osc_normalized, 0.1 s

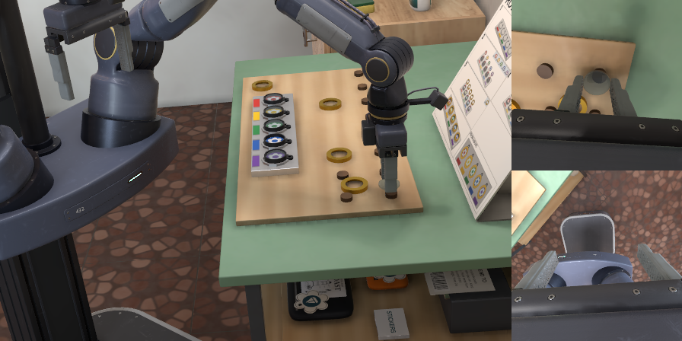R 336 -101 1133, 0 0 -100, 0 -100 0, 110. L 615 272 846, 0 0 -100, 62 -78 0, 36. Camera 1263 -812 1583, -58 65 -49, 78 62 -9

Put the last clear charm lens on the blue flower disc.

[0.000, 0.000, 0.000, 0.000, 0.000, 0.000, -1.00, -0.108, 0.014, 0.052, 0.000, 0.000, 0.000, 0.39]
